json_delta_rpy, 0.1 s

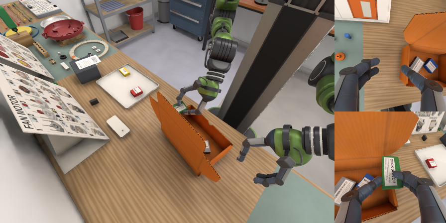R 455 -86 923, 60 -35 -72, -25 -93 25, 29, tips 0 -24 144, 12 13 143, -12 31 147. L 490 205 956, 41 -16 -90, -10 -99 13, 46, tips 0 32 145, 12 -31 147, -12 -32 147. Base. Camera 751 143 1391, -41 -43 -80, -74 68 1

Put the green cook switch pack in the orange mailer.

{"right": {"position": {"x": 1.3, "y": 10.8, "z": -13.4}, "rotation": {"roll": -0.2, "pitch": -0.3, "yaw": -0.1}, "grip": 0.11}}
